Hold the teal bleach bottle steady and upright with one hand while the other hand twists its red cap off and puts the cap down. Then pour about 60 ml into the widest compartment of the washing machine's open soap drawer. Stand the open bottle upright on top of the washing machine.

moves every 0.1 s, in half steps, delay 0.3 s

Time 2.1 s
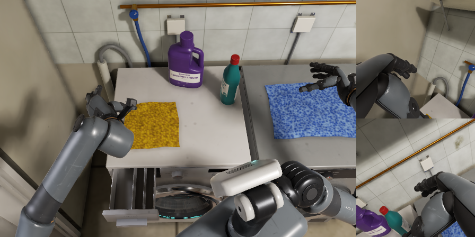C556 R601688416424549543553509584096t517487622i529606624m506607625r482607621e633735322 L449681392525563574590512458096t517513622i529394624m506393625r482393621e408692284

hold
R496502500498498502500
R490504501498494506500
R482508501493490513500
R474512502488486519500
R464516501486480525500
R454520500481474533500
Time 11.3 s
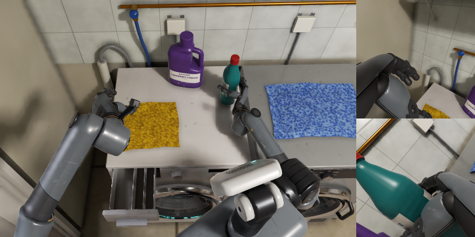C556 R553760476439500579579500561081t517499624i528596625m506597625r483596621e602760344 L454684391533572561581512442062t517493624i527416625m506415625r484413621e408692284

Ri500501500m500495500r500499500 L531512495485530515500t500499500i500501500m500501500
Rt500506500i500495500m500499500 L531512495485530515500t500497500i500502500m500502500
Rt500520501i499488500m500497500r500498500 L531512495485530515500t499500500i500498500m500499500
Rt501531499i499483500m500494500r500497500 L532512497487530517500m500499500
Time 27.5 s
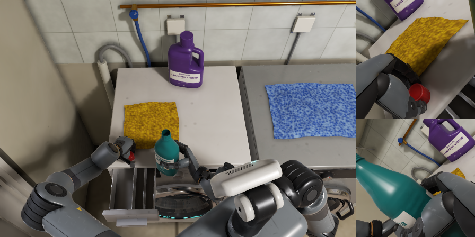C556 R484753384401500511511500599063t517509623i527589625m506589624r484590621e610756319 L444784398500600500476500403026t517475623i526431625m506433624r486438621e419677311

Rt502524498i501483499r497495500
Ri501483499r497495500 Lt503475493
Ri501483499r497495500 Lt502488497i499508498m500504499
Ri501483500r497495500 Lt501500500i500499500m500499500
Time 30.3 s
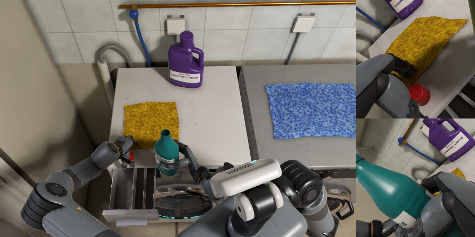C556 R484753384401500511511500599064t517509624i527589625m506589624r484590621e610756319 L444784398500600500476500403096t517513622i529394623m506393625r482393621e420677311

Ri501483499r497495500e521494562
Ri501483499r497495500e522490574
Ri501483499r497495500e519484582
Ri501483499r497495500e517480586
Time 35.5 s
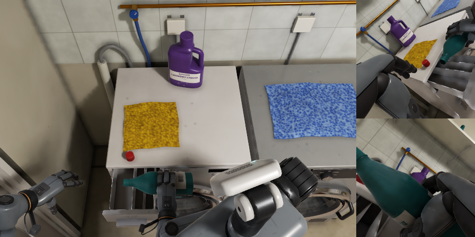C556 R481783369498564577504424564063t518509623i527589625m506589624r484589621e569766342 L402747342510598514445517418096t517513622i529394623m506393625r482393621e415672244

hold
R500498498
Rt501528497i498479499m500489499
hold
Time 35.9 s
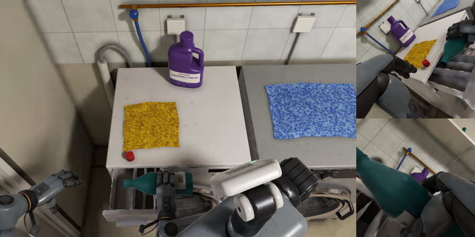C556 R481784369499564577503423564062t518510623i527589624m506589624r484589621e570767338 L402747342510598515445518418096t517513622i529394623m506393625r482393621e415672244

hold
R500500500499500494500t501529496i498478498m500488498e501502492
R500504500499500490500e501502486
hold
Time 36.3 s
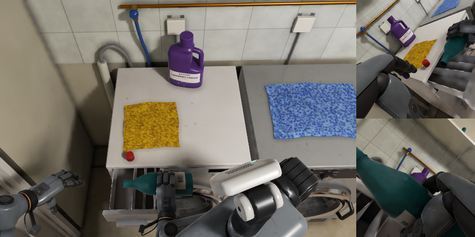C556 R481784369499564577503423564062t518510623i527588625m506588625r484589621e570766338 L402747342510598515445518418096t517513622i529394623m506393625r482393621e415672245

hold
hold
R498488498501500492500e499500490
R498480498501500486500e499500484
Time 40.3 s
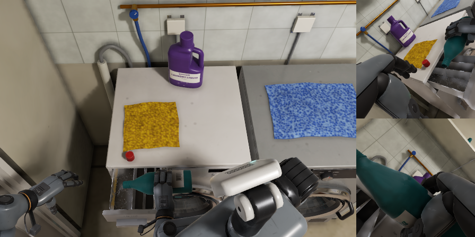C556 R481781369508564577492424564062t518510623i527588625m506588625r484589621e569767334 L402747342510598515445518418096t517513622i529394623m506393625r482393621e415672244

hold
hold
hold
hold
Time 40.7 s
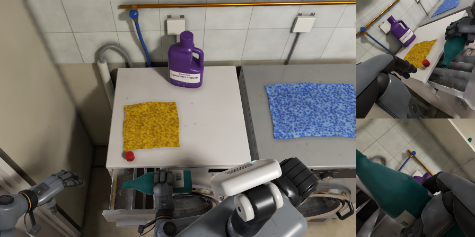C556 R481781369507564577492424564062t518510623i527588625m506588625r484589621e569767334 L402747342510598515445518418096t517513622i529394623m506393625r482393621e415672244

R502510500499500514500
R504518500500500524500
R504510498500500522500
R502494498499500516500
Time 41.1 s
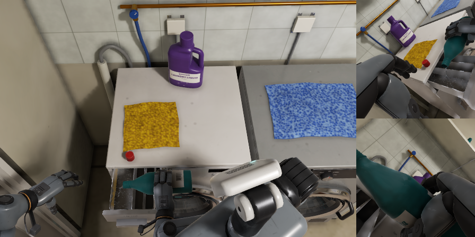C556 R481781369507564577493424564062t518510623i527588625m506588625r484589621e569767334 L402747342510598515445518418096t517513622i529394623m506393625r482393621e415672244

R500482500499500518500
R500474500500500522500
R498468500500500530500
R496464502499498534500
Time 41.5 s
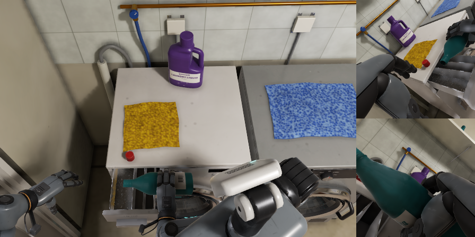C556 R481783369497565576506424565062t518510623i527588625m506588625r484589621e571767334 L402747342510598515445518418096t517513622i529394623m506393625r482393621e415672244

R501460512499498536500e513500515
R508458523499498536500
R519454542497498536500
R529450557497496534500
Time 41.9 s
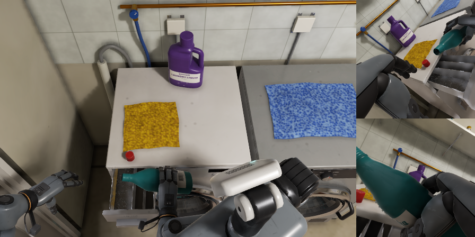C556 R480776369481562576523428565062t518510623i527588625m506588625r484589621e573767334 L402747342510598515445518418096t517513622i529394623m506393625r482393621e415672244

R537446567497494534500
R540444574495494536500
R540444576495494536500e559482537
R540446576495494536500
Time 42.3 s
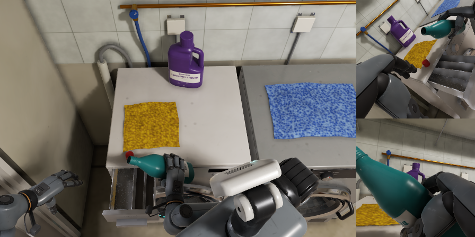C556 R484765379463556574540438567062t518510623i527588625m506588625r484589621e580766339 L402747342510598515445518418096t517513622i529394623m506393625r482393621e415672244

R540450578495494536500
R542456578497494534500
R542468576497494534500
R540484576495494536500
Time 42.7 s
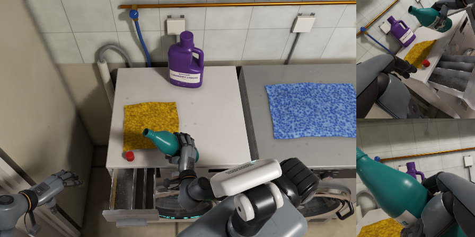C556 R492753396444546569552454572062t517510623i527588625m506588625r484589621e593762346 L402747342510598515445518418096t517513622i529394623m506393625r482393621e415672244

R540502576495494536500
R540516576495494536500
R540522576495494536500
R538524575495494534500
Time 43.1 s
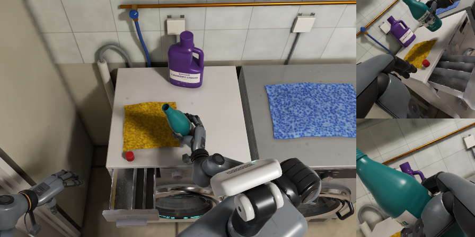C556 R500747412430531565559472576062t517510623i527588625m506588625r484589621e605757350 L402747342510598515445518418096t517513622i529394623m506393625r482393621e415672245

R536526569495496532500
R531524559498496528500
R523524542498496520500
R514522527497498512500
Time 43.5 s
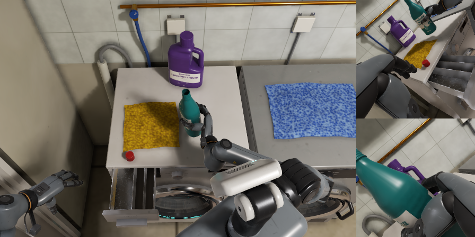C556 R508751429421513561560490580062t517510623i527588625m506588625r484589621e613752350 L402747342510598515445518418096t517513622i529394623m506393625r482393621e415672244

R507522513498500506500
R502520502
R500518498
R500514498
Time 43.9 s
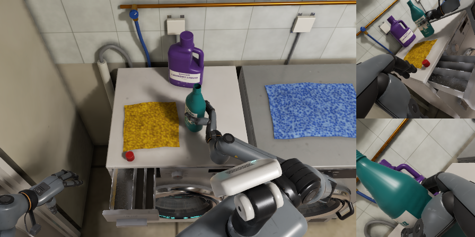C556 R512756437419503558558500581062t517510623i527588625m506589625r484589621e615751350 L402747342510598515445517418096t517513622i529394623m506393625r482393621e415672244

R500510500500500500500
R500506500
hold
hold
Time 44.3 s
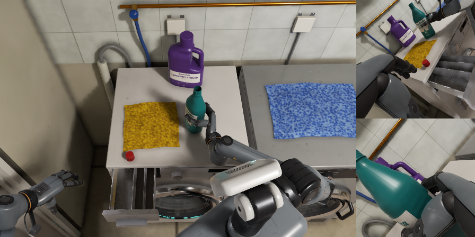C556 R512760437419502559559500581062t517510623i527588625m506589625r484589621e614752349 L402747342510598515445518418096t517513622i529394623m506393625r482393621e415672244

R500500500
Rt503528496
hold
hold
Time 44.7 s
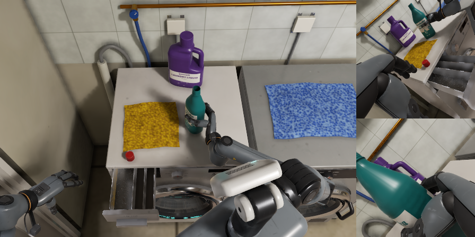C556 R512760437419502559559500581062t517510623i527588625m506589625r484589621e613752349 L402747342510598515445518418096t517513622i529394623m506393625r482393621e415672244

R500500500
R500500500500500500500
hold
hold
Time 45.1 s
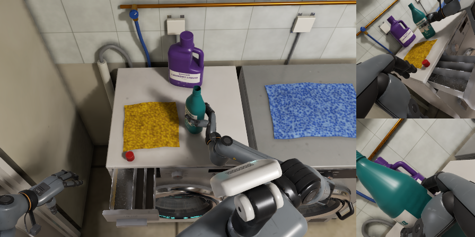C556 R512760437419503559559500581061t518510623i527588625m506589625r484589621e613752349 L402747342510598515445518418096t517513622i529394623m506393625r482393621e415672245

hold
Rt501517499i499487500m500492500r500497500
Rt500503500i500498500m500499500r500499500
Rt500499500i500501500m500501500r500501500
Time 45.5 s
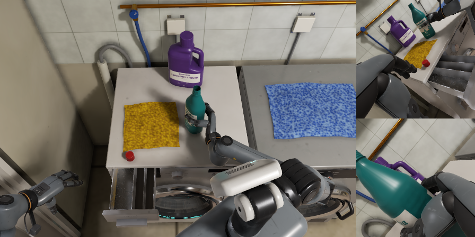C556 R512760437419503559559500581061t518510623i527588625m506589625r484589621e613752349 L402747342510598515445518418096t517513622i529394623m506393625r482393621e415672245

Rt500499500i500501500m500501500r500502500
Rt501500500i500501500m500502500r500502500
Rt500499500i500502500m500502500r500502500
Rt500491501i501506500m500507500r499506500
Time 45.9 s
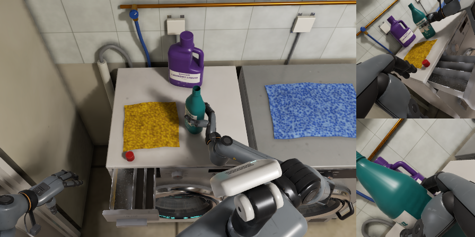C556 R512760437419503559559500581067t518507623i528590625m506590625r483591621e613752349 L402747342510598515445518418096t517513622i529394623m506393625r482393621e415672244

Rt500486501i501511500m500512500r499511500
Rt500487500i501509500m500508500r499508500
Rt500495500i500502500m500502500r500502500
Rt499501500i500497500m500497499r500497500
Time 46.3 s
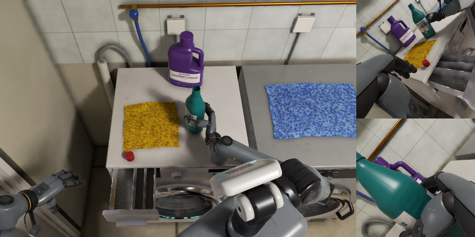C556 R512760437419503559559500581077t517502623i528595625m506596625r483596621e613752349 L402747342510598515445518418096t517513622i529394623m506393625r482393621e415672244

hold
Ri500498500
Ri500499500
hold
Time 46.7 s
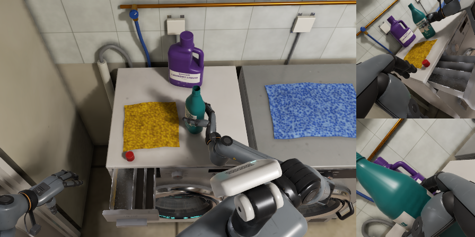C556 R512760437419503559559500581089t517494624i528600625m506599625r483600621e613752349 L402747342510598515445518418096t517513622i529394623m506393625r482393621e415672244

hold
R504502498
R508504495500500502500
R515500489
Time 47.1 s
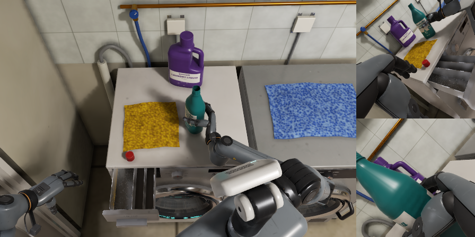C556 R512760437419503559559500581087t517495624i528598625m506599624r483599621e613752349 L402747342510598515445518418096t517513622i529394623m506393625r482393621e415672244

R521498484
R532496477
R543492469
R551486462
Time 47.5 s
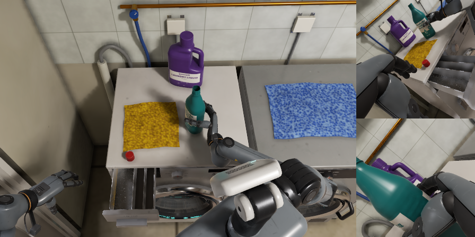C556 R514761436419502559559500581087t517495624i528598625m506599624r483599621e615751347 L402747342510598515445518418096t517513622i529394623m506393625r482393621e415672244

R558482459
R560476459
R553474460
R539478471
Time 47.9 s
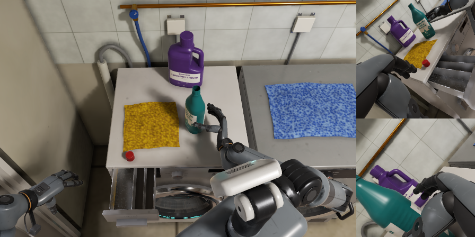C556 R524758429419502559559501581087t517495624i528598625m506599624r483599621e623746340 L402747342510598515445518418096t517513622i529394623m506393625r482393621e415672245

R523486484
R509494491498500500500e487514441
R505494490e440554371
R515488489e407558340
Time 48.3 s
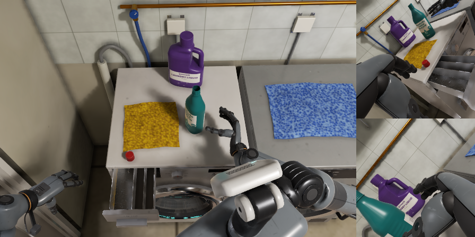C556 R534753421419502558558500581087t517495624i528598625m506599624r483599621e633736332 L402747342510598515445518418096t517513622i529394623m506393625r482393621e415672245

R519488488e401540363
R515488491502500500500e419522407
R510492499e455508456
R504498502502500500500e487502487
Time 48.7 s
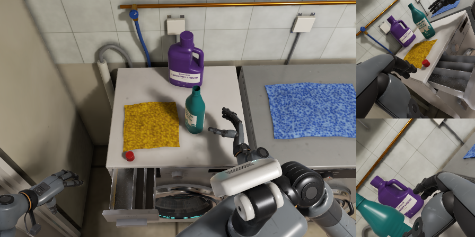C556 R537752419419503559559501581087t517495624i528598625m506599624r483599621e622744309 L402747342510598515445518418096t517513622i529394623m506393625r482393621e415672245

hold
hold
R500498498
hold
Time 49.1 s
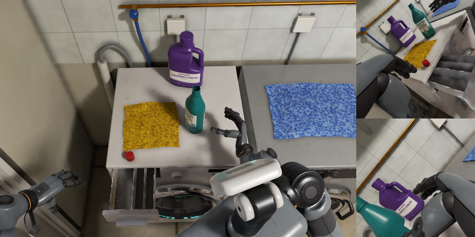C556 R538750419419502559559500581087t517495624i528598625m506599624r483599621e612746297 L402747342510598514445517418096t517513622i529394623m506393625r482393621e415672244

hold
hold
hold
hold
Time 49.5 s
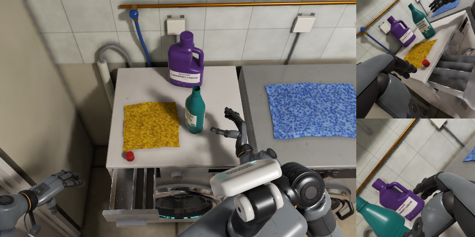C556 R538750418419502559559500581087t517495624i528598625m506599624r483599621e612746297 L402747342510598515445518418096t517513622i529394623m506393625r482393621e415672245

hold
hold
hold
hold
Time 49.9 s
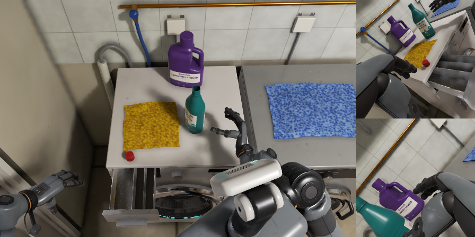C556 R538750418419502559559500581087t517495624i528598625m506599624r483599621e612746297 L402747342510598515445518418096t517513622i529394623m506393625r482393621e415672244

hold
hold
hold
hold
